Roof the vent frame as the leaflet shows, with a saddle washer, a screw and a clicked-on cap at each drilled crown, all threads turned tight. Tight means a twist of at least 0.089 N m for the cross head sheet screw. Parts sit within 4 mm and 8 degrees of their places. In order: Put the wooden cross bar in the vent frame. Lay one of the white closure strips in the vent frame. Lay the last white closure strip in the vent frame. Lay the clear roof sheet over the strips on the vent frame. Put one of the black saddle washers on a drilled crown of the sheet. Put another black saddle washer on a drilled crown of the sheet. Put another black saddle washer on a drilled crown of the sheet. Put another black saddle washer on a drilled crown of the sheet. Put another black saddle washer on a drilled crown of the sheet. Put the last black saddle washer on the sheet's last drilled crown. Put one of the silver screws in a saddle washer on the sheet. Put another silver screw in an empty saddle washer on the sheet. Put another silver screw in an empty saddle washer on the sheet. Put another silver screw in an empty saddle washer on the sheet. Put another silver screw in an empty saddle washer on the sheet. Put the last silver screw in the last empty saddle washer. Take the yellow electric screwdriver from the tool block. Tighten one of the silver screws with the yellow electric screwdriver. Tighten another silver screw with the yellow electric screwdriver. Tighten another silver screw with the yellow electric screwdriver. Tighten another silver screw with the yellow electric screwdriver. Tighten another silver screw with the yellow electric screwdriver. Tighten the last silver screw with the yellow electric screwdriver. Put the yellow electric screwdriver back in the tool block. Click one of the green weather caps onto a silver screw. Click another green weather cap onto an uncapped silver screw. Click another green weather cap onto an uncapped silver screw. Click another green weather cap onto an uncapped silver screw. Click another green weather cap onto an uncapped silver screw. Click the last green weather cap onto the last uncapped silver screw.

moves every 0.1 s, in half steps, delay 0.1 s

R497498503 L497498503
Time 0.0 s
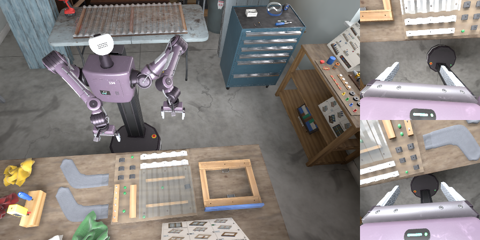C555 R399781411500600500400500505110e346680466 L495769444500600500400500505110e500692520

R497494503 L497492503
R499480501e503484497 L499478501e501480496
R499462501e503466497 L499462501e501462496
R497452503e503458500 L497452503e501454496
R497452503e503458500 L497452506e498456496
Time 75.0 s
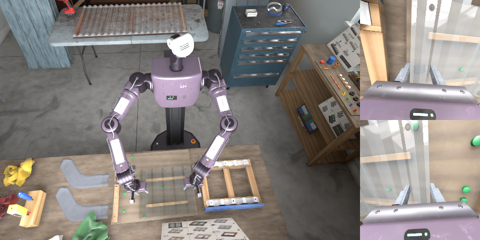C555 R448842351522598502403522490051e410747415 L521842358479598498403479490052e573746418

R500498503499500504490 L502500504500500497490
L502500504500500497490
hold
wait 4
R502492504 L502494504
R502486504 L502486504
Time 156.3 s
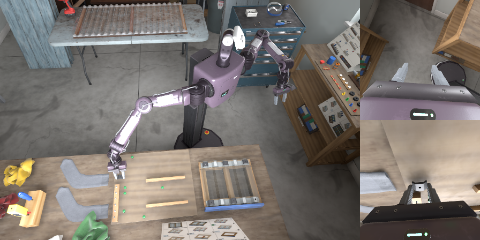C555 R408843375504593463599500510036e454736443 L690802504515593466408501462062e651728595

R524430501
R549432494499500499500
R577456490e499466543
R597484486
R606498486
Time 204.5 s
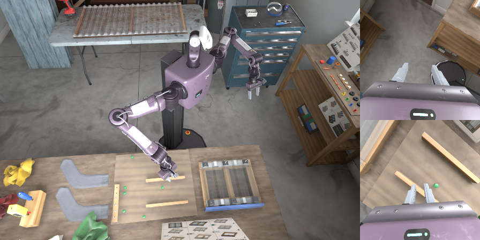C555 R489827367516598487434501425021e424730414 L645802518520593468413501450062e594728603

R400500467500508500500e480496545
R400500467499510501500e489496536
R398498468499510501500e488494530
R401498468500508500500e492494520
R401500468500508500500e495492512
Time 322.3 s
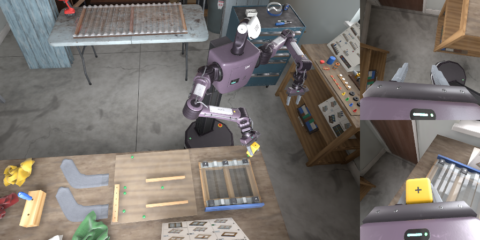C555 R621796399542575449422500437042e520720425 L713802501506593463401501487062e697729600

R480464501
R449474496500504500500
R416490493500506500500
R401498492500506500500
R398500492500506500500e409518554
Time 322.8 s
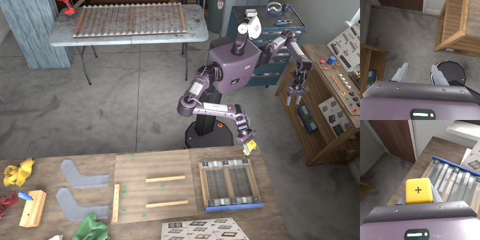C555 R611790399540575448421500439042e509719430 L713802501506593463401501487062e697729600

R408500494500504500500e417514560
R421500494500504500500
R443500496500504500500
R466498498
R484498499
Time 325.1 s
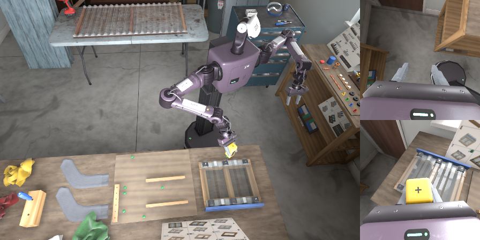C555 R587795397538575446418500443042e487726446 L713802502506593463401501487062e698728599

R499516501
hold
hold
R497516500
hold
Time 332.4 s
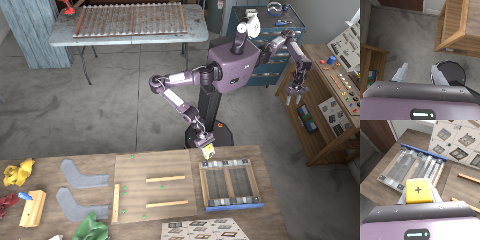C555 R552795394538574445418500443042e470734481 L713802502506593463401501487062e698728599

R499514501
R499514501
R499514501
R499514501
R499514501
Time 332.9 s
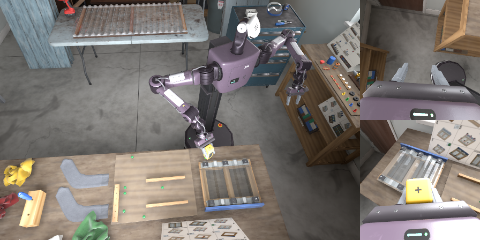C555 R552796394538575445418500443042e470734481 L712802502506593463401501487062e698728599

R499514501
R499514501
hold
hold
R499514501
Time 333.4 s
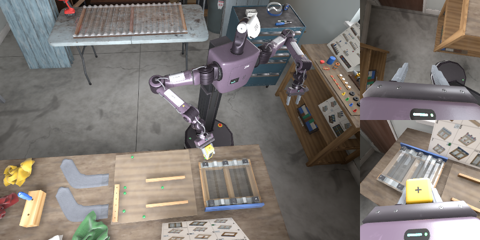C555 R552796394538575445418500443042e470734481 L712802502506593463401501487062e698728599

hold
hold
hold
R499512501
R499512501
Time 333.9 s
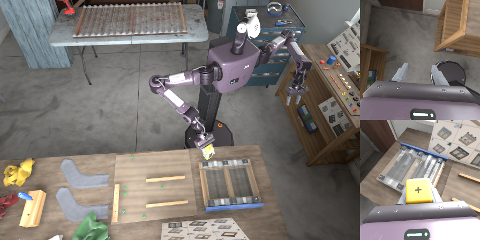C555 R552797394538575446418500443042e470734481 L712802501506593463401501487062e698728599

R499512501
R499512501
hold
R499512501
hold
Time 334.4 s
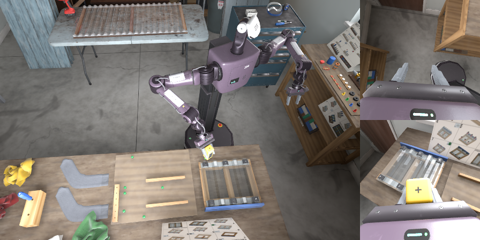C555 R552797394538575445418500443042e470734481 L712802501506593463401501487062e698728599

hold
R499512501
hold
hold
R499512501
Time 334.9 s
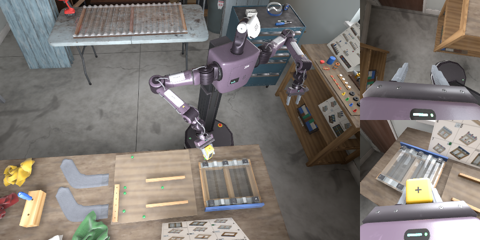C555 R552797394538575446418500442042e470734481 L712802501506593463401501487062e698728599

hold
hold
hold
R497514500
hold
hold
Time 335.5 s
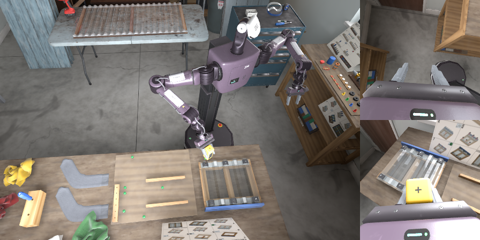C555 R552797394539575446419500441042e470734481 L712802502506593463401501487062e698728599

R497514500
R497512500
R497506500
R499502501501500499500
R499500501501494499500
R500494503501490499500
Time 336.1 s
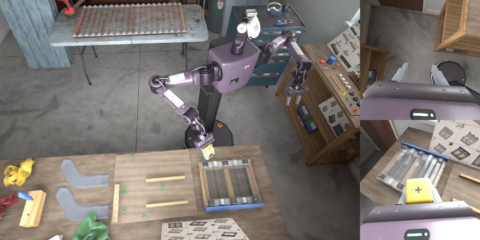C555 R552797394539575446419500441042e470734481 L712802501506593463401501487062e698728599

R499490504
R499482504e499506504
R499474504e500508503
R500464503e500504500
R499450501e501506499
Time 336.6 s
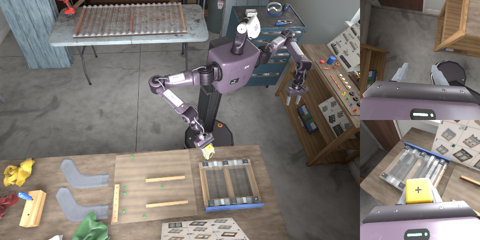C555 R552794394542575449422501438042e470735482 L712802501506593463401501487062e698728599

R476452491500504500500e499506507
R437468474499510501500
R409486462499514499500
R399494458499516499500
R397496459499516501500e499506516
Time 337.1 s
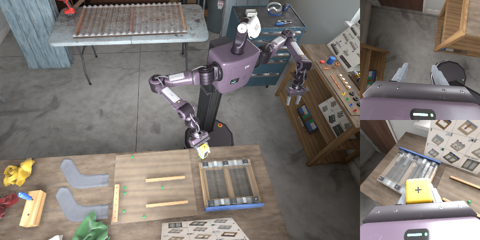C555 R541785389539575446418501443042e469736486 L713802501506593463401501487062e698728599

R399498458499516501500e500508508
R399498458500516500500e500504503
R399496458500516500500
R399494458500516500500
R398494460499518501500
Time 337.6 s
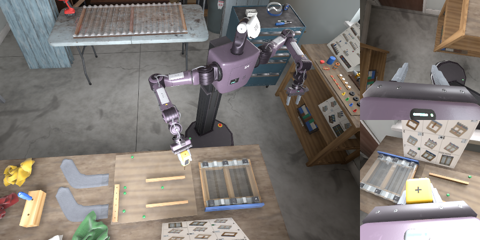C555 R513785377530575441411501455042e469737489 L712802501506593463401501487062e698728599

R399496461499518501500e501494484
R401496460499516501500e503498476
R401494460500516500500e504496469
R399494461500516500500
R399496461499516501500
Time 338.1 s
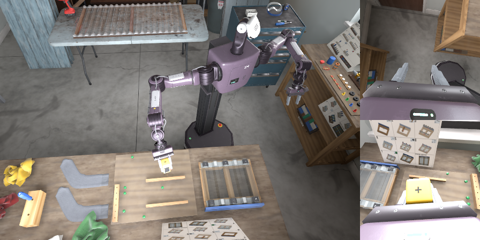C555 R485785364521575437405501470042e470735483 L712802501506593463401501487062e698728599

R399494461499516501500
R404494463500516500500
R411496467500516500500
R428494472499514501500
R451494482
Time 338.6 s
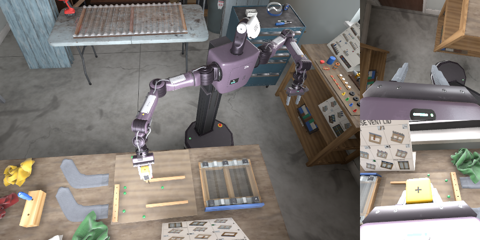C555 R455785352511575434401501485042e474730468 L712802501506593463401501487062e698728599

R477494492499504501500
R492496500
hold
hold
hold
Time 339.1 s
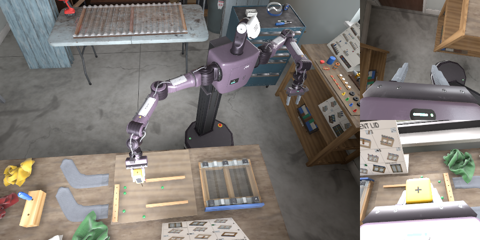C555 R450785350508574434401500488042e475729465 L712802501506593463401501487062e698728599

hold
hold
R504494504
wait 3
B500499500
B499495500
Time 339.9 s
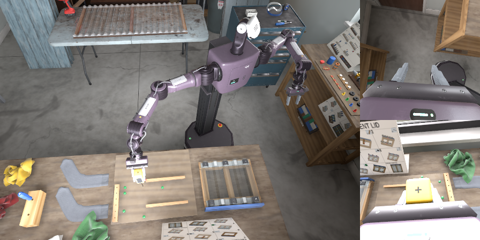C555 R451785350508574434401500488042e475729466 L712802501506593463401501487062e698728599

B498490500
B496484500
B495479500
B494474500
R497498503 B494470500
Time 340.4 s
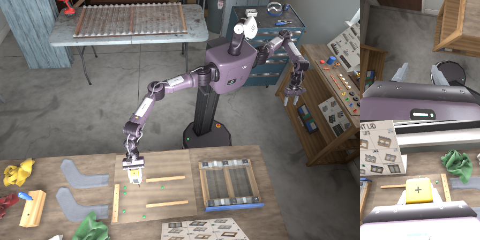C555 R445785349508574434401500488042e468729464 L706802500506593463401501487062e691728598

B493465500
B491461500
B490456500
B490453500
B489449500
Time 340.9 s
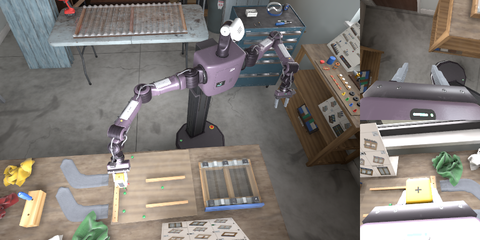C555 R425785343508574434401500488042e448729459 L686802494506593463401501487062e671728593

B488446500
B487444500
B487442500
B487440500
B487438500
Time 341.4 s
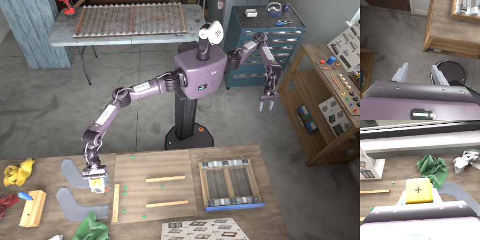C555 R395785335508574434401500488042e419729451 L656802486506593463401501487062e642728585

B486437500
B486436500
B486436500
B486437500
B486438500
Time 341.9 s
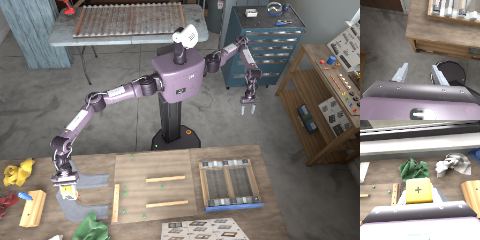C555 R360785326508574434401500488042e384729442 L622802477506593463401501487062e607728576

B487439500
B487440500
B487443500
B488445500
B489448500
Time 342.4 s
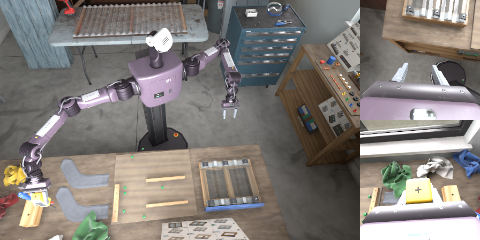C555 R328785318509574434401500488042e351729433 L589802469506593463401501487062e574728567

B489452500
B490456500
B491459501
B492463501
B493468500
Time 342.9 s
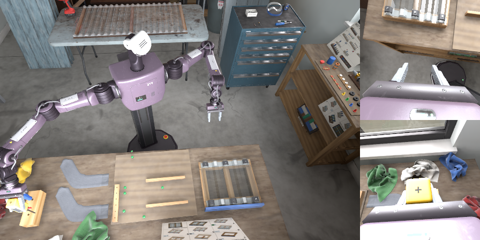C555 R302785311509574434401500488042e326730426 L563802462506593463401501486062e549728560

B494473499
B495477500
B496482500
B497488500
B499494500
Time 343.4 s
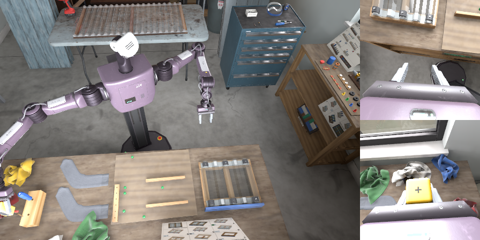C555 R288785307509574434401500488042e311730423 L549802458506593463401501486062e534728557

hold
hold
hold
hold
hold
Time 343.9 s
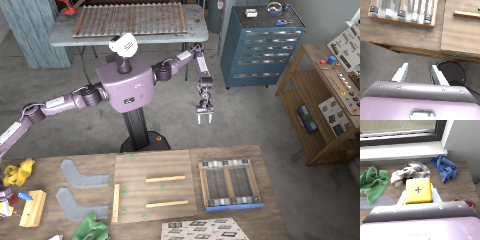C555 R287785307508574434401500488042e310729422 L548802458506593463401501486062e533728556

R505500507
R515504511
R516504512
R513504512
R509500508
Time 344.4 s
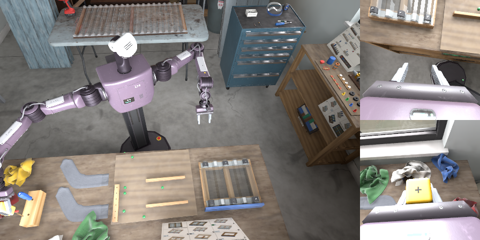C555 R288786308508574434401500488042e309730424 L548802458506593463401501487062e533728556

hold
hold
hold
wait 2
R500494506
hold
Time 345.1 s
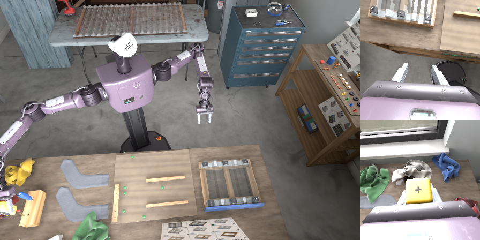C555 R289787308509574434401500488042e309730425 L548802458506593463401501487062e533728556

hold
R500494503
hold
hold
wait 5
R502504510
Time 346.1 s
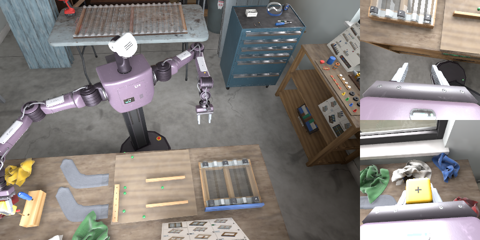C555 R289787308509574434401500488042e309730425 L548802458506593463401501486062e533728556

R501514514
R501518517
R503520514
R502520510
R500518506
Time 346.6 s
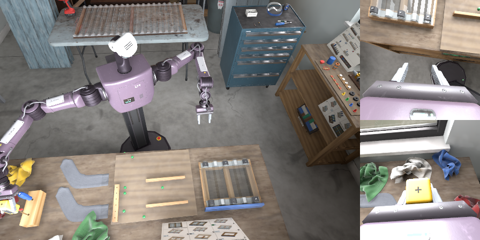C555 R289792311509574434401500488042e308731428 L547802458506593463401501486062e533728556

R500518503
R502526504
R502536504
R500550506
R499568504503500500500
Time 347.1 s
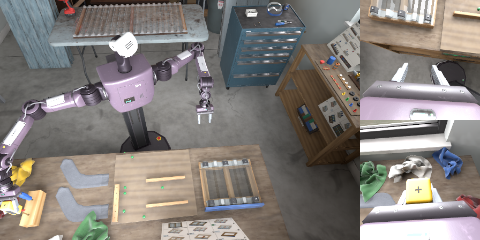C555 R290797311508573432401499487042e308731427 L548802459506593463401501487062e533728556

R496586502
R495552490
R499516499
R502496507
hold
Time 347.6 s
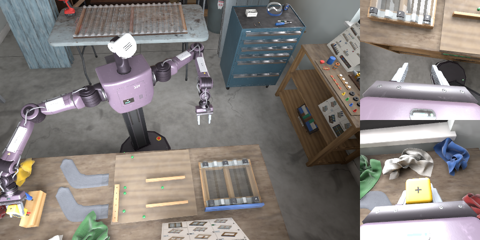C555 R289810310509575435401501487042e309731424 L547802457506593464401502487062e533728556

hold
hold
hold
R502498504501500501518
hold
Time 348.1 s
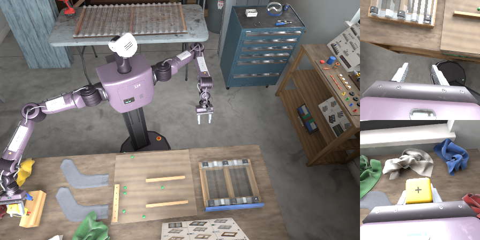C555 R289810311509574434401500488042e309731424 L547802458506593463401501486062e533728556

R500496506500500500500
hold
hold
hold
R501498501
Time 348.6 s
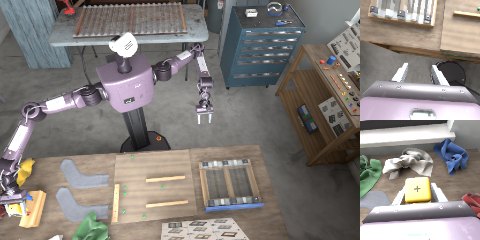C555 R289810311508574434401500488060e309731424 L548802458506593463401501487062e533728556

hold
hold
R500486511
R499476521
R496460537
R493448548
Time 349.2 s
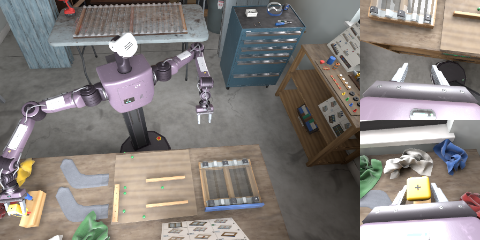C555 R289807314508575434401500488060e307731430 L548802458506593463401501486062e533728556

R494440554e484508559 L502500504
R496438554500500500470
R498444550
R504456542503500500500
R533482523506498500500
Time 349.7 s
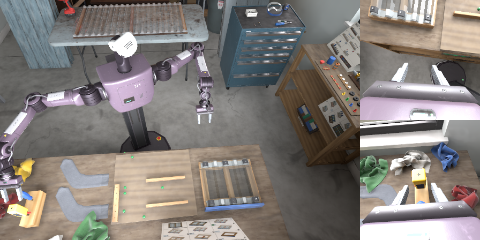C555 R287793326508574434401500488054e304732444 L548802458506593463401501486062e533728556

R564508505507498501500
R586524498507498501500
R599528496510496501500
R603528498510496501500
R602526499509498503500e503504473
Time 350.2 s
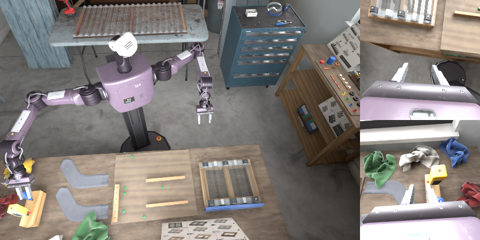C555 R308796328508580440401500486030e304731443 L548802458506593463401501486062e533728556

R602526499509498503500e506506464
R603528498510496501500
R602528496510496501500
R600528498510496501500
R602528499510498501500
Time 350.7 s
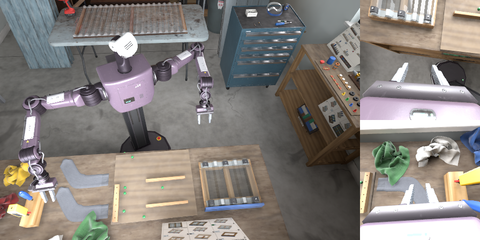C555 R333803327508584447401499483030e306731434 L548802458506593463401501486062e533728556

R603526498510498501500
R602526496510496501500
R600528498511496502500
R602528499510498504500
R600528498509498503500
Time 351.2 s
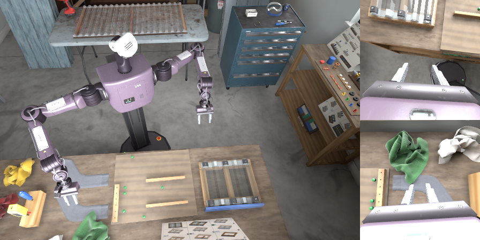C555 R361811326508589456402499480030e314729415 L548802458506593463401501487062e533728556

R600526498510496501500
R600526498510496501500e569494422
R600526498510498501500
R602524496510498501500
R602528499510496501500
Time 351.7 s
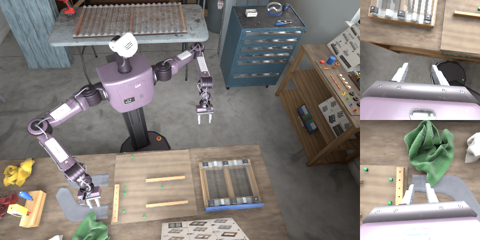C555 R389819324507593464402499478030e331728395 L548802458506593463401501487062e533728556

R600526498509496503500
R596526499509498503500e595510454
R590524497507498501500e595510463
R565526498506498500500
R540530501504498498500
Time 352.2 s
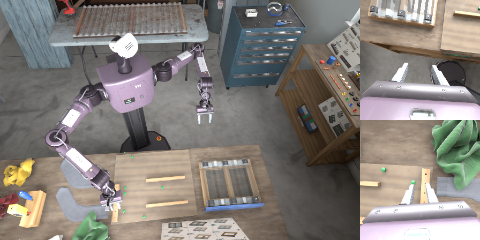C555 R417827323506596473403499476030e356731381 L548802458506593463401501486062e533729556

R514540502
R501546501500500500500
R497542500
R499530501
R499516501
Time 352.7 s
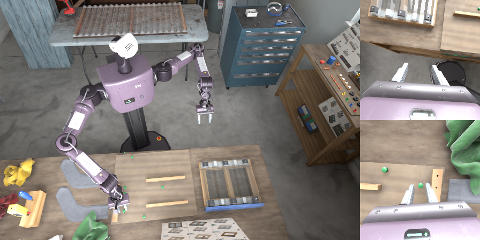C555 R422838323506597475403500475030e364737379 L548802458506593463401501487062e533729557

hold
hold
hold
hold
R497498500
R496500499
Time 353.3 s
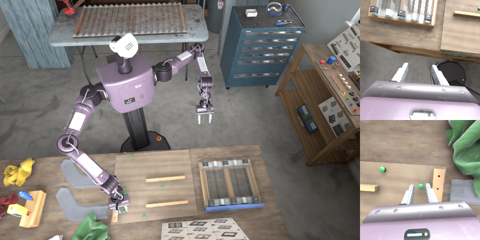C555 R422840323506597475403500475030e364738380 L548802458506593463401501486062e533729557

R496500499
hold
hold
R496506502
R494512500
R497518500
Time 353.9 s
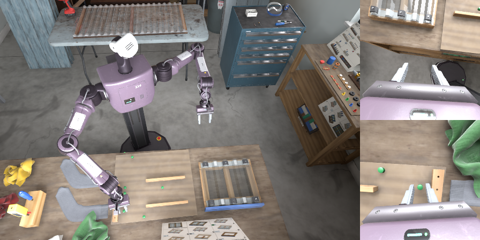C555 R422841323506597475403500475030e364739380 L548802458506593463401501487062e533729556

R499522501
R497520503
R497514500
R497508500
hold
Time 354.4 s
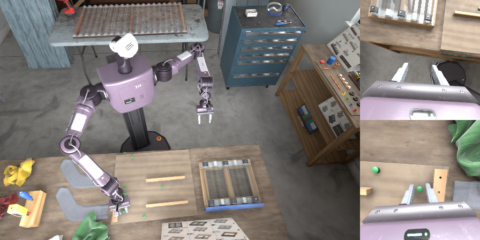C555 R422846323506597475403500475030e366741380 L548802458506593463401501487062e533729556

hold
R499498501500500500470
hold
hold
hold
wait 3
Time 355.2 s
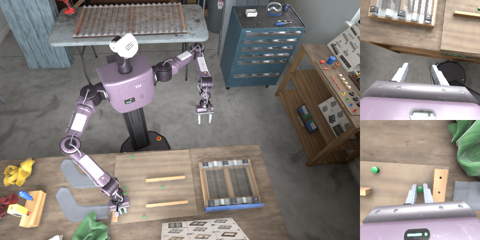C555 R422847323506597475403500475016e366742380 L548802458506593463401501486062e533729557

hold
R497486503e506488497
R497472503
R497456500
R499444501
R506434508500498500500
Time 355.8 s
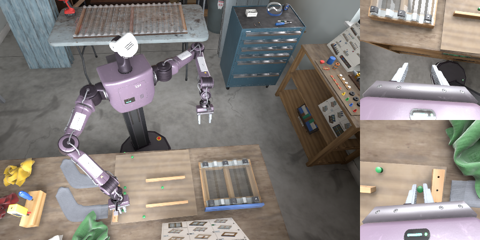C555 R421839323506597475403500475016e363736380 L548802458506593463401501487062e533728556

R513436518500494500500
R525456532500482500500
R537480545500470500500
R546494553500466500500e511492497
R550498558500466500500e518492495
